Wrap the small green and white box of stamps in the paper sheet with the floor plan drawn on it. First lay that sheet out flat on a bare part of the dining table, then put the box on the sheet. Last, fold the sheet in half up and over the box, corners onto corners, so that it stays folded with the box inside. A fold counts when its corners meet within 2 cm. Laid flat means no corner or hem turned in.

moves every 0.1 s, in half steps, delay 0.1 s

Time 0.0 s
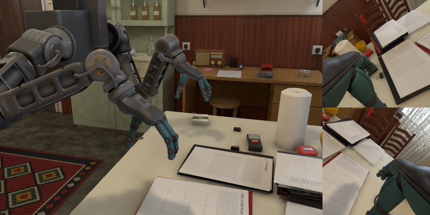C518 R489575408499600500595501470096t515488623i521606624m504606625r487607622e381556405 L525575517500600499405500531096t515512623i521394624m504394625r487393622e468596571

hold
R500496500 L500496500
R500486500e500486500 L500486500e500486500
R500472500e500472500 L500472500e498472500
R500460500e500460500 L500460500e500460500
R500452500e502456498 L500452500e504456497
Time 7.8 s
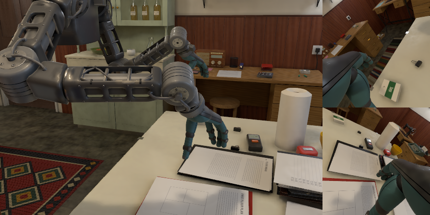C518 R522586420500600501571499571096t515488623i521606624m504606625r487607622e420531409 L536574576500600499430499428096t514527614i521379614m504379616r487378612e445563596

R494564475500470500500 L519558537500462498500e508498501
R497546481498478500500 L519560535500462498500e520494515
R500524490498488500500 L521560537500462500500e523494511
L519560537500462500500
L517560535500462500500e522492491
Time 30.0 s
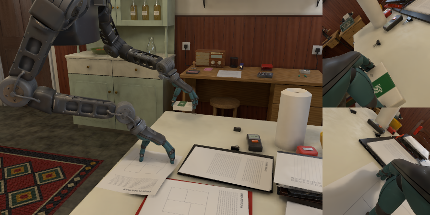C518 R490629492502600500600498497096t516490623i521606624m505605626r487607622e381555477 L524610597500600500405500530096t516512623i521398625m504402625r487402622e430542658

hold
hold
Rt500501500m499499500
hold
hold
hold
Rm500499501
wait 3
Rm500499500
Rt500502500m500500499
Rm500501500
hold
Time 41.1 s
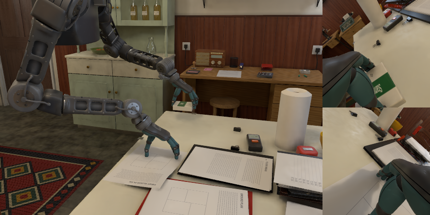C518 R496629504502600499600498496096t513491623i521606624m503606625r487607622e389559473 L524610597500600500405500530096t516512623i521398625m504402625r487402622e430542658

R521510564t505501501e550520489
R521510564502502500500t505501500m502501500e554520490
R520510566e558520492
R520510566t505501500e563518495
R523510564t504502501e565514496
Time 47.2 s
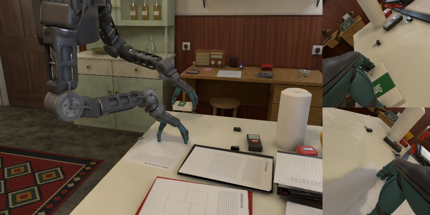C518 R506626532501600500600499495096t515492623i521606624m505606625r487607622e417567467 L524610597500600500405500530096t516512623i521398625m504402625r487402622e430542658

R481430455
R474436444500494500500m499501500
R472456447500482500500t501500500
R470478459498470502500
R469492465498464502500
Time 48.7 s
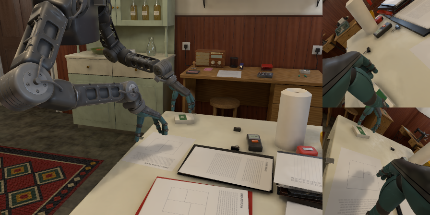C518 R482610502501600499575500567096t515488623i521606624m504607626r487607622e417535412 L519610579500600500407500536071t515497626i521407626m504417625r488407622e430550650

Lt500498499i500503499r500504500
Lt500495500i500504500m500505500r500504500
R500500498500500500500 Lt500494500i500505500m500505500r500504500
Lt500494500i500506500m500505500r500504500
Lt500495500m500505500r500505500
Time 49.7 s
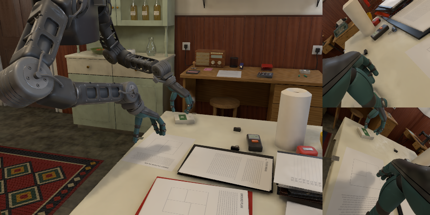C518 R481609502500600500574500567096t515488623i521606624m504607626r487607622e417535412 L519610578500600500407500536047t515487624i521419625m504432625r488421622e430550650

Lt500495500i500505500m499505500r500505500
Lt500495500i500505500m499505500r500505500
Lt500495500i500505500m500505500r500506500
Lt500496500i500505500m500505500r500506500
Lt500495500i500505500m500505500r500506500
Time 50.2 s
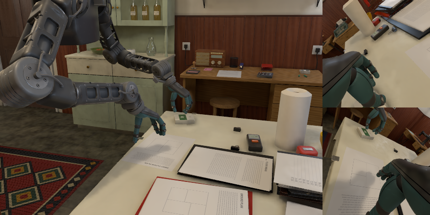C518 R481609502500600500574500567096t515488623i521606624m504607626r487607622e417535412 L519610578500600500407500536031t515480624i521427625m504440625r488430622e430550650

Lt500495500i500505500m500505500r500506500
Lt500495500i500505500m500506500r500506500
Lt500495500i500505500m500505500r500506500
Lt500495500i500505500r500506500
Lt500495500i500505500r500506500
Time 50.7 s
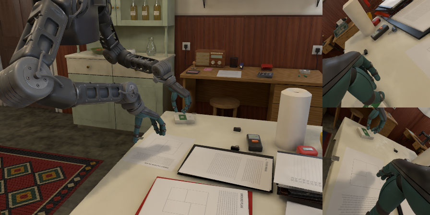C518 R481609502500600500574500567096t515488623i521606624m504607626r487607622e417535412 L519610578500600500407500536016t515473624i521435625m504448626r488439622e430550650

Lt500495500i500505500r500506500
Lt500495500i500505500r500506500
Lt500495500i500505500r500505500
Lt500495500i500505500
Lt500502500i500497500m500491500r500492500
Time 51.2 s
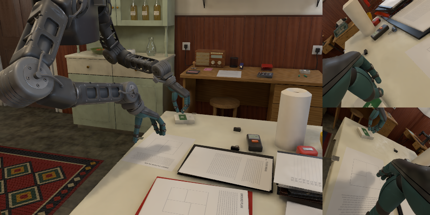C518 R481609502500600500574500567096t515488623i521606624m504607626r487607622e417535412 L519610578500600500407500536004t515465624i521442626m504449626r488448622e430550650

L503500509500494500500t500516500i500483500m500478500r500479500
L507502519500488500500t500528500i500471500m500472501r500467500
L512504530500480500500t500535500i500465500m500464500r500463499
L516504539500474500500t500534498i500469498m500464499r500462497
L518506543500470500500t500532492i500465488m500460489r500468492
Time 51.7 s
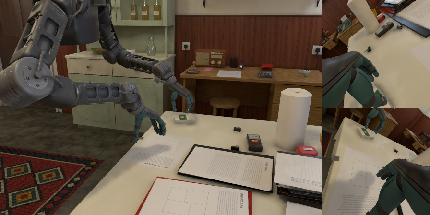C518 R481609502500600500574500567096t515488623i521606624m504607626r487607622e417535412 L520611583500600500403500525071t515496625i521409626m504412627r488409622e428550649

L518506545500470500500t502525489i500477489
L516510543500472500500t500516491i500485492r500489494
L514514539502474500500r500493496
L511520524502482500500
L505526509
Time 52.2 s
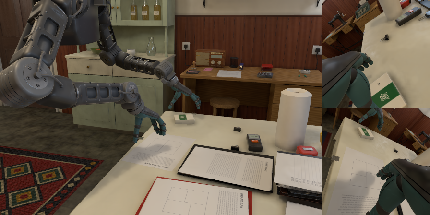C518 R481609502500600500574500567096t515488623i521606624m504607626r487607622e417535412 L525613594500600500400500499096t516527614i521379615m504379616r487380613e426553646

L502524502t499500500
L500518502
L500510500
hold
hold
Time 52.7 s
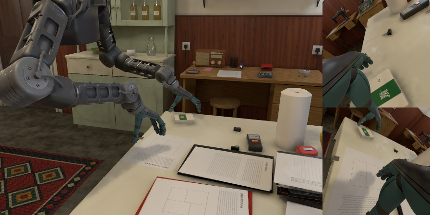C518 R481609502500600500574500567096t515488623i521606624m504607626r487607622e417535412 L525618595500600500400500498096t515527614i521379615m504379616r487379612e426554645

hold
L500508500
L498518500
L498528500
L498532500500498500500
L498528500
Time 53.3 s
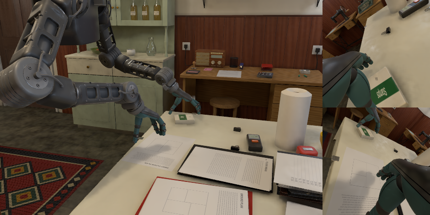C518 R481609502500600500574500567096t515488623i521606624m504607626r487607622e417535412 L525622595500600500400500498096t515527614i521379615m504379616r487379612e425555643

L498522500
L500516500
L500512500
L500506500
hold
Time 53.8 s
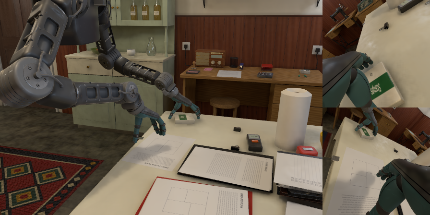C518 R481609502500600500574500567096t515488623i521606624m504607626r487607622e417535412 L525627595500600500400500497096t515527614i521379615m504379616r487379612e425556641

hold
hold
Lt500495503i500506504m500505504r500505503
hold
Li500506504m500505504r500504503
Lt500498501i500505503m500506503r500503503
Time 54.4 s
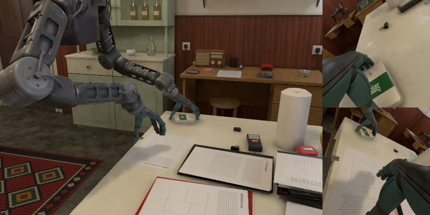C518 R481609502500600500574500567096t515488623i521606624m504607626r487607622e417535412 L525627595500600500400500497096t515523617i521385619m504383620r488383615e425556642

Lt500498501i500505503m500506503r500504503
Lt500498501i500505503m500505503r500505503
Lt500497502i500505503m500504503r500506503
Lt500497502i500505503m500505503r500505503
Lt500497502i500505503m500505502r500504503
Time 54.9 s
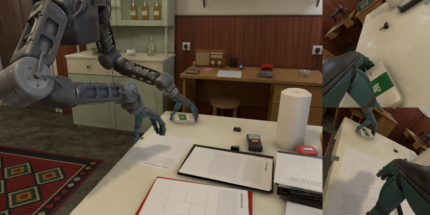C518 R481609502500600500574500567096t515488623i521606624m504607626r487607622e417535412 L525627595500600500400500497096t515519619i521392623m504391624r488390620e425556642

Lt500495503i500506502m500506501r500505502
Lt500495503m500505500r500506501
Lt500495502i500505501m500505500r500505500
Lt501498500i500502501m500505500r500504500
Lm500505500r500504500
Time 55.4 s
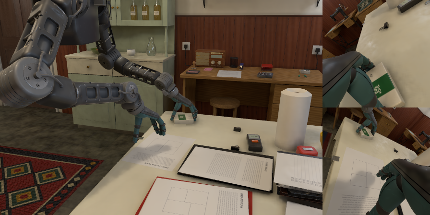C518 R481609502500600500574500567096t515488623i521606624m504607626r487607622e417535412 L524627595500600500400500497096t515516621i521397625m504400625r488398622e425556642

Lm500505500r500504500
Li500501500m500505500r500504500
Lt500497501m501500500r500503500
Lt500491503i500504501m500501500
Lt500485504i500507502m500502500
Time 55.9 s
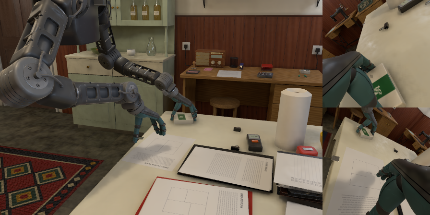C518 R481609502500600500574500567096t515488623i521606624m504607626r487607622e417535412 L525627595500600500400500497096t515516621i521397625m504403625r488403622e425556642

Lt500484504m500504500
Lt499486503i500507502r500502500
Li500508502
Lm500505500r500503500
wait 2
L500488500
L500472498
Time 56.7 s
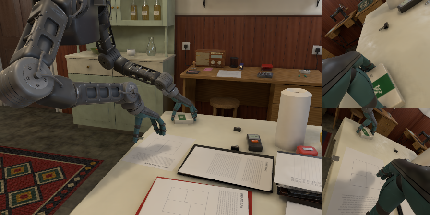C518 R481609502500600500574500567096t515488623i521606624m504607626r487607622e417535412 L524627595500600500400500497096t516513622i521397625m504403625r488403621e425556642

L499454494
L496446483500502500500t498489502r500504501e504490517
L486454459500514500500
L477468436500526500500
L472482417500532500500
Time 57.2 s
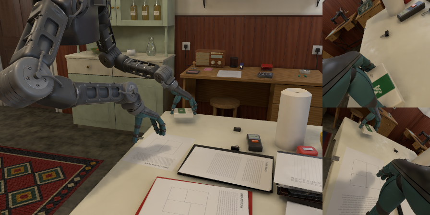C518 R481609502500600500574500567096t515488623i521606624m504607626r487607622e417535412 L522616589500600500400500504096t515513622i521397625m504403625r488403622e426554645

L471488409500534502500
L469490408500534502500
L471492413500534500500
L474494427498528500500
L481496449498520500500
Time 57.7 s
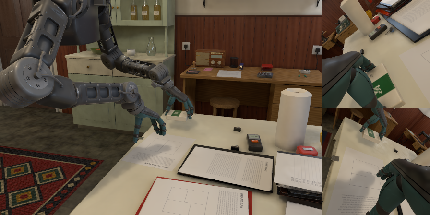C518 R481609502500600500574500567096t515488623i521606624m504607626r487607622e417535412 L515613565500600500406500534096t515513622i521397625m504403625r488403622e430556640

L492496474500510500500
Lt498490502r500503500
L500500500
hold
L498502498
L494506483
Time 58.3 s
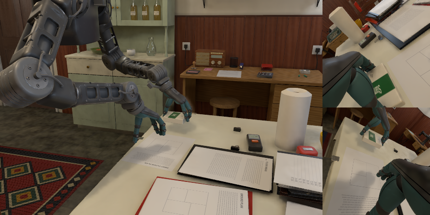C518 R481609502500600500574500567096t515488623i521606624m504607626r487607622e417535412 L513612560500600500409500540096t515513622i521397625m504403625r488403622e430557639

L488512462
L479518438
L471522421e500524445
L470524415
L472526419
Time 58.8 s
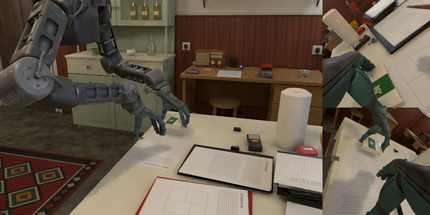C518 R481610502500600500574500567096t515488623i521606624m504607626r487607622e417535412 L508616546500600500408500540096t515513622i521397625m504403625r488403622e430562627

L477534438t498491501r500504501
L486540461
L496536485
L499526496
L500518500
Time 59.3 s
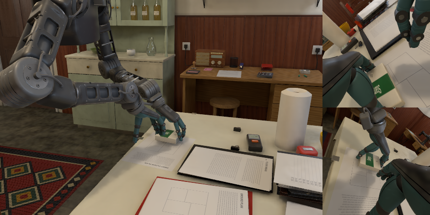C518 R481609502500600500574500567096t515488623i521606624m504607626r487607622e417535412 L504625534500600500408500540096t515512622i521397625m504403625r488403622e429565618

L500512500
hold
hold
L500500500500500500500
hold
hold
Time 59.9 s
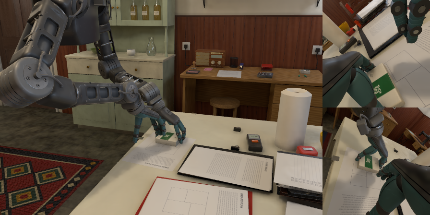C518 R481609502500600500574500567096t515488623i521606624m504607626r487607622e417535412 L504627534501600500408501540096t515515622i521398625m504403626r488403622e428565618

hold
Lt498494502i499507502m501504501r500502500
Lt499497501i500503501m500502501r500501500
Lt501500500i500499500m500499500r500499500
Lt501501499i500496499m500497500r500497500
Lt500504498i500495498m500495500r500496500
Lt499509495i500486492m500481493r500481493
Lt498511493i500488493
Lt498505497i500492495
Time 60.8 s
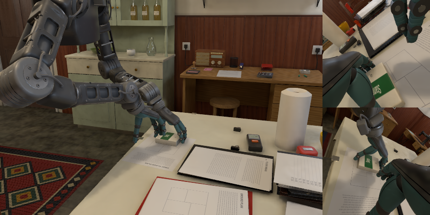C518 R481609502500600500574500567096t515488623i521606624m504607626r487607622e417535412 L504627534501600500408501540096t515523617i521385619m504386621r488386617e429565618

Lt501500500i500498499
hold
Lt501499501
hold
hold
hold
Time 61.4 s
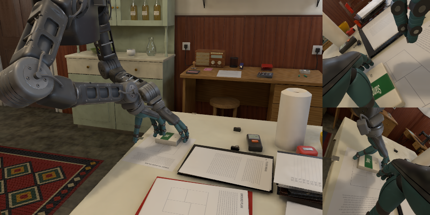C518 R481609502500600500574500567096t515488623i521606624m504607626r487607622e417535412 L504627534501600500408501540096t515523617i521383618m504382619r488382615e429565618

Ri499500500m500490501r500495501
Ri497500500m500464491r500472499
Ri495500500m501445469r501440477
Ri495500500m502452455r502442452
Rm501476464r505469452
Rm500494481r502493469
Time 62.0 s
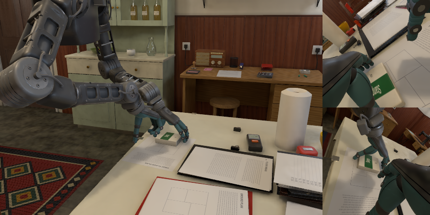C518 R481609502500600500574500567072t515488623i516605624m505545584r490540579e417535412 L504627534501600500408501540096t515523617i521383618m504382619r488382615e429565618

Rm501499491
Rr500500495
Rm501499497
hold
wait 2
R498506498500492500500t500513502i500486502 L500486500500500502500
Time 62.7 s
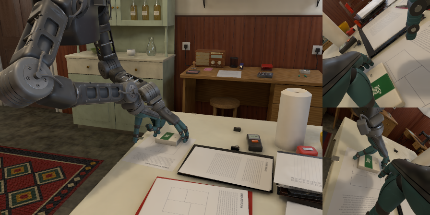C518 R481609502500600500574500567071t515488623i515605624m506544574r490541567e417535412 L504627534501600500408501540096t515523617i521383618m504382619r488382615e429565618

R495514495500484500500t500516502i500483502 L498468502
R493524493500474500500t500514501i500485501 L500444502
R491532491500466500500t500509500i500489500 L499430506
R492534489500464500500t500509499i500489500 L494424525500498500500
R492532489500466502500t500510500i500489500 L487428549500494500500
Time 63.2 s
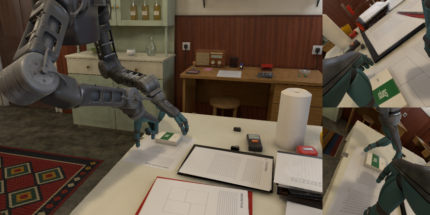C518 R480615500500600500558500582043t515506625i515584626m506544574r490541567e424531409 L504614535500600500408500540096t515523617i521383618m504382619r488382615e428564622

R491532493500470502500t500510500i500489500 L477442573502490500500
R493534495500476500500t500510500i500495500 L475454587502488500500
R496536497t500502499i501495499 L472458593500488500500e464466580
R498534500500496500500t501515497i502481496m500500498r500500498 L472458595500488500500
R500528502t500503499i500495499m499500500r500500499 L472458595500488500500
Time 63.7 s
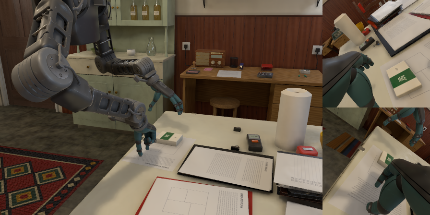C518 R478624498500600500540500591024t515519624i516571625m506544574r490541566e430531409 L497600556500600500405500531096t515523617i521383618m504382619r488382615e419557640

R500520500t501518496i502485496m500500498r500500498 L472458593500488500500
Rt499496501i499510502m500500501r500500501 L474458593500488500500
L474458595502488502500
R500500500 L474460589502488502500
L485474556
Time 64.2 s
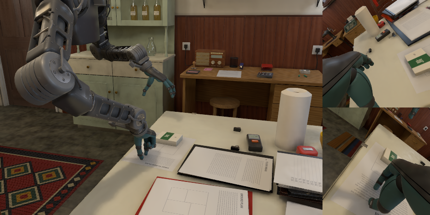C518 R478628498500600500540500592018t515524624i516570625m506543574r490541566e430533410 L490588582500600500402500520096t515523617i521383618m504382619r488382615e409538662

L495490521
hold
hold
hold
R500502500
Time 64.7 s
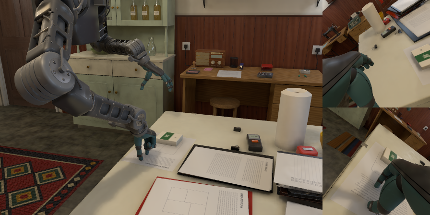C518 R478628498500600500540500592021t515522624i516571625m506543574r490541566e430533410 L489586587500600500402500518096t515523617i521383618m504382619r488382615e408535664

R500508500
R500516500
R500516500
Ri499502500
R496512497
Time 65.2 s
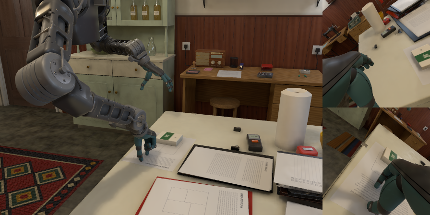C518 R478628498500600500540500592021t515520624i516570625m506543574r490541566e430533411 L489586587500600500402500518096t515523617i521383618m504382619r488382615e408535664

R496510497t500502501i499503501
R494508501500502500500t501504500i500498500
R491508505500506500500t501510499i501491499m500500497r500500497
R484508510500510500500
R478508513500512502500t501501500i500499500m500500497r500500497
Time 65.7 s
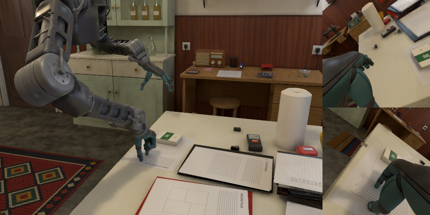C518 R478628499500600500543500590017t514523624i516567625m506543572r490541565e428534411 L489586587500600500402500518096t515523617i521383618m504382619r488382615e408535664

R478508513500512500500t501498501i499503501m500500497r500500497
R480508511500512500500t501497501i499503501m500500499r500500499
R480508509500512500500m500500501r500500501
R482510509500508500500t502500500m500500503r500500502
R487510504500504502500r500500502
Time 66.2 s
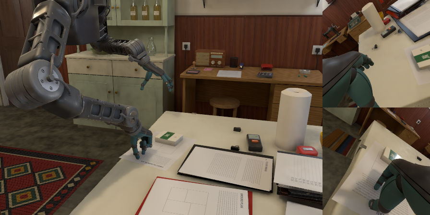C518 R474628502500600500552500585014t513526624i515565625m506543570r490541563e420538414 L489586587500600500402500518096t515523617i521383618m504382619r488382615e408535664

R494510501500502502500
hold
Rr500500501
R494508499m500500501
R494498499
R492484499500500500500
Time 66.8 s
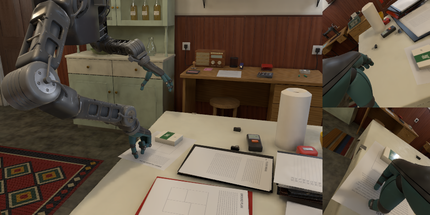C518 R473628502500600499553501585014t515526624i515566625m507543573r490541565e420538414 L489586587500600500402500518096t515523617i521383618m504382619r488382615e408535664

R488470500507502495500t500496500i500506500m500500502r500500501
R480464499514506490500
R464470499520510485500
R454476499525510480500
R447482500530510478500
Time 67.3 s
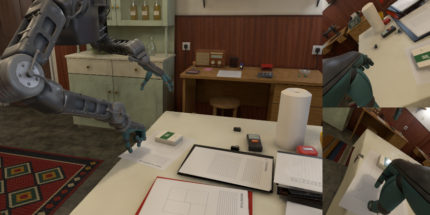C518 R466620503511599513557483580021t515522624i515572625m507543575r490541566e407531411 L489586587499600500402499518096t515523617i521383618m504382619r488382615e408535664

R449482501530512478500
R450484499528512478500
R450486499528512478500
R454494497528512478500
R462504498528512476500
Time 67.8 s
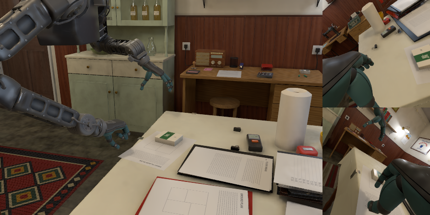C518 R454616503533587536558452565021t515522624i515572625m507543575r490541566e379526421 L488586587499600500402499518096t515523617i521383618m504382619r488382615e408535664

R474522500528512476500
R484538500526510476500
R492546501519508481500
R498548502512504488500
R502548502
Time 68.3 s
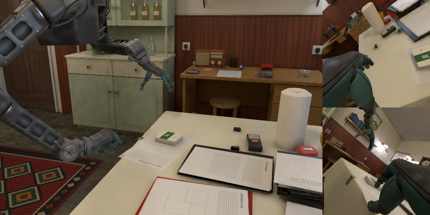C518 R450625503551571548552430549021t515522624i515572625m507543575r490541566e375536434 L488586587499600500402499518096t515523617i521383618m504382619r488382615e408535664

R508544503
R519528505
R529510508
R533496509
R529486508
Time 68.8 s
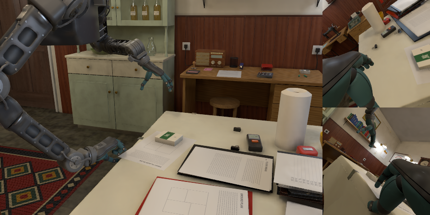C518 R456630505551571548552429549021t515522624i515572625m507543575r490541566e379542437 L489586587500600500402500518096t515523617i521383618m504382619r488382615e408535664

R518478505
R508472499
R513474492498496502500
R526482486498490502500
R540490478495484503500t497502500
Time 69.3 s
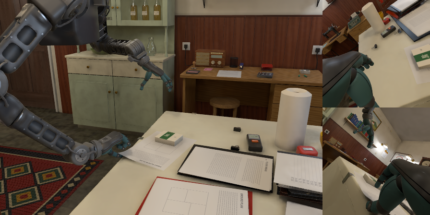C518 R459625505548572550551431551024t521519624i515572625m507543575r490541566e381540432 L488586587499600500402499518096t515523617i521383618m504382619r488382615e408535664

R549494471495482503500t493504500
R558498464494482501500t490506500
R567498459494482499500t480507500
R574498452492482497500t471507500
R579498447493484495500t463508501
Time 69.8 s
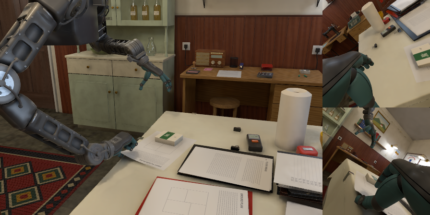C518 R466625501535576556547435560025t547518621i515572625m507543575r490541566e396538420 L487586588499600501402499518096t515523617i521383618m504382619r488382615e408535664

R581496443491486493500t455509501
R579496447491488491500t446510501
R522500485t491500498
R491504505t508496501
Rt513495502
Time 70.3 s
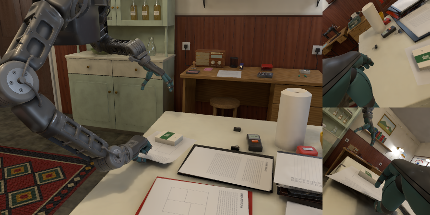C518 R477625493532577556540436565018t506525623i515572625m507543575r490541566e406537416 L488586587499600500402499518096t515523617i521383618m504382619r488382615e408535664

hold
hold
hold
R496500501
R498500502
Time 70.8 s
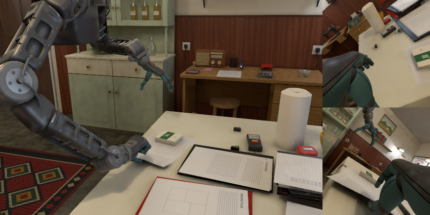C518 R477625493533577555540436565020t515522624i515572625m507543575r490541566e406537416 L489586587500600500402499518096t515523617i521383618m504382619r488382615e408535664

hold
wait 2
Rt500504500i500496500
hold
Rt500504500i500496500
Rt500503500i500496500
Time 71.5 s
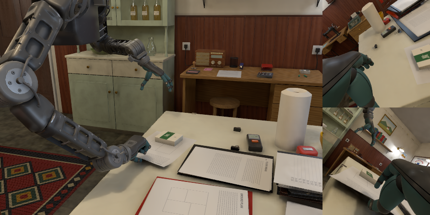C518 R477625493533577555540436565015t515526624i515568625m507543575r490541566e406537416 L489586587500600500402499518096t515523617i521383618m504382619r488382615e408535664

Rt500503500i500496500
Rt500503500i500496500
Rt500503500i500496500
Rt500503500i500496500
Rt500503500i500495500
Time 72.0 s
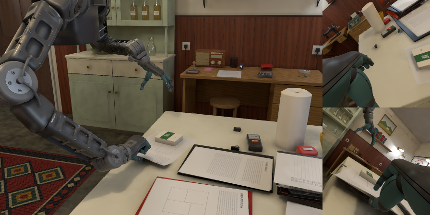C518 R477625493533577555540436565008t515530624i515562625m507543575r490541566e406537416 L489586587500600500402499518096t515523617i521383618m504382619r488382615e408535664

Rt500498500i500495500
Ri501495500
Ri501495500
Ri501495500
Ri500495500
